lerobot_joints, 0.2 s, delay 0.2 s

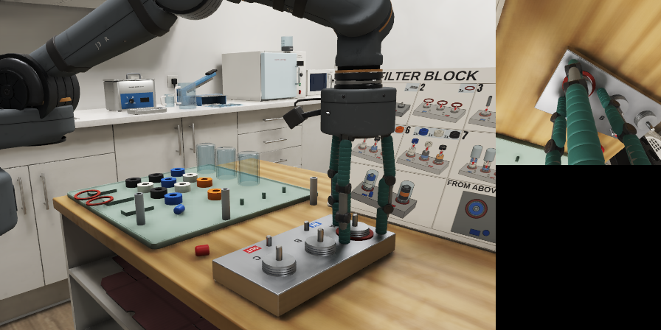R joints -5 54 54 57 -24 82 -58, 532 -355 44, 1 -1 -100, -26 -97 1, 62. Torso joints 718. Base. Camera 40 -687 267, 64 74 -22, 75 -66 -2
{"j1.pos": -5.1, "j2.pos": 54.4, "j3.pos": 53.6, "j4.pos": 56.8, "j5.pos": -23.5, "j6.pos": 81.8, "j7.pos": -58.0, "grip.pos": 49, "t1.pos": 718.0, "forward.pos": 0.0, "left.pos": 0.0, "turn_left.pos": 0.0}

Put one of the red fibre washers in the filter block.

{"j1.pos": -9.2, "j2.pos": 58.3, "j3.pos": 46.7, "j4.pos": 62.0, "j5.pos": -24.0, "j6.pos": 83.3, "j7.pos": -56.5, "grip.pos": 49, "t1.pos": 717.9, "forward.pos": 0.0, "left.pos": 0.0, "turn_left.pos": 0.0}
